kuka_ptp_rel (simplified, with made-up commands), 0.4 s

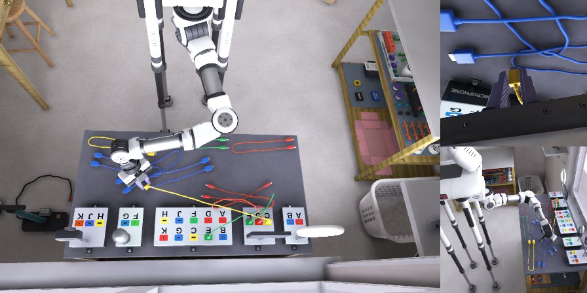R joints -22 77 97 103 -59 -98 -122, 714 -204 819, 26 23 -94, -64 76 1, 19. Torso joints 668. Base. Camera 1049 -52 1980, -38 13 -92, 8 99 10

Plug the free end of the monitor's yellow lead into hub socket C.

PTP_REL {A1 0.03, A2 -1.14, A3 1.14, A4 -1.24, A5 1.05, A6 1.01, A7 -0.13}
GRIP(13.7)
